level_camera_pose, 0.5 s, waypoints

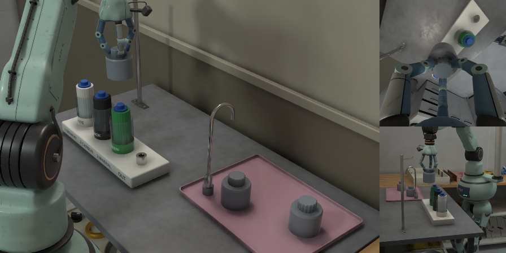R -197 523 1379, 1 100 -1, -69 0 -72, 38, tips 0 -27 146, 23 13 146, -23 14 147. Base. Camera 1647, 0 49 87, 100 0 0
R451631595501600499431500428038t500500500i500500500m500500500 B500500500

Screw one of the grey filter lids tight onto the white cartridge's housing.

R428633606501600499463499407023t500517494i480488491m520486489
